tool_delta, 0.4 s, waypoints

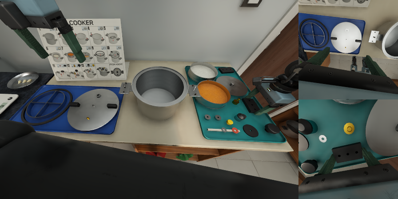R 500 401 267, 1 100 1, 7 -1 100, 79. L -247 150 268, 0 100 0, 98 0 -18, 110. Base. Camera 421, 0 80 60, 100 0 0

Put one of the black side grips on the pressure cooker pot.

R529498450500501500490 L499500500
